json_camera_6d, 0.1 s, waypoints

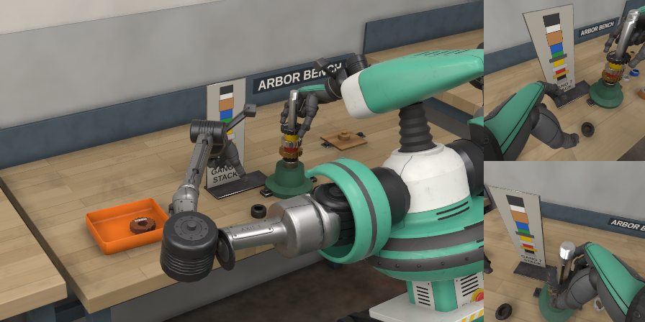R 126 -89 1836, -46 87 20, -47 -43 77, 48, tips 15 3 125, 14 89 125, 7 44 68, -10 41 60, -22 40 55. L -11 18 1721, 44 68 58, 37 45 -81, 68, tips 15 -5 124, 24 -88 125, 6 -89 125, -10 -40 66, -22 -39 60. Base. Camera 957, 2 -88 -47
{"right": {"position": [0.126, -0.089, 1.836], "rotation": [-0.753, -0.258, -0.605, -0.473, -0.427, 0.771], "gripper": 0.048, "thumb": [0.015, 0.003, 0.125], "index": [0.014, 0.089, 0.125], "middle": [0.007, 0.044, 0.068], "ring": [-0.010, 0.041, 0.060], "little": [-0.022, 0.040, 0.055]}, "left": {"position": [-0.011, 0.018, 1.721], "rotation": [0.818, -0.573, 0.058, 0.373, 0.451, -0.810], "gripper": 0.068, "thumb": [0.015, -0.005, 0.124], "index": [0.024, -0.088, 0.125], "middle": [0.006, -0.089, 0.125], "ring": [-0.010, -0.040, 0.066], "little": [-0.022, -0.039, 0.060]}, "base": [0.000, 0.000, 0.000]}

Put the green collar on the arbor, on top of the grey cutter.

{"right": {"position": [0.152, -0.102, 1.843], "rotation": [-0.748, -0.257, -0.612, -0.482, -0.424, 0.767], "gripper": 0.048, "thumb": [0.015, 0.004, 0.125], "index": [0.014, 0.089, 0.125], "middle": [0.007, 0.044, 0.074], "ring": [-0.010, 0.040, 0.065], "little": [-0.021, 0.038, 0.058]}, "left": {"position": [-0.011, 0.018, 1.722], "rotation": [0.819, -0.571, 0.063, 0.374, 0.447, -0.813], "gripper": 0.069, "thumb": [0.015, -0.005, 0.124], "index": [0.024, -0.089, 0.125], "middle": [0.006, -0.089, 0.125], "ring": [-0.010, -0.040, 0.065], "little": [-0.021, -0.039, 0.060]}, "base": [0.000, 0.000, 0.000]}
